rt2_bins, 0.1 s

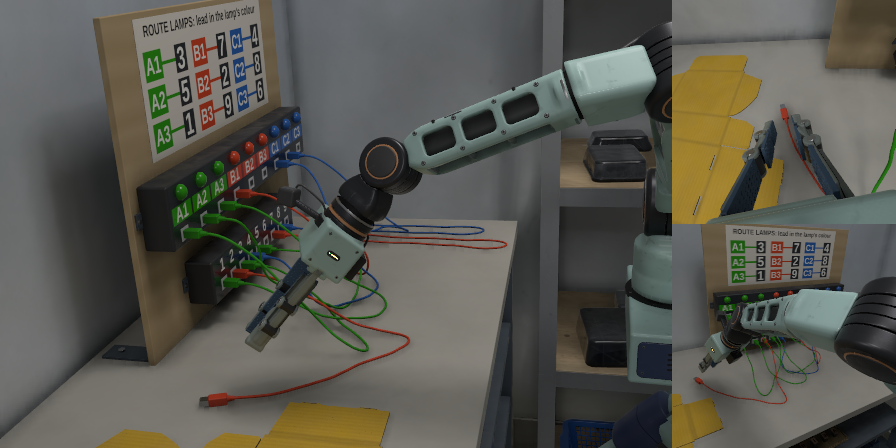R 573 379 107, 61 26 -74, 40 -92 1, 27. Base. Camera 145 1249 570, 32 -89 -32, -95 -31 -7

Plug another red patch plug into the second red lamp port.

0 131 129 121 128 128 129 205 128 128 128
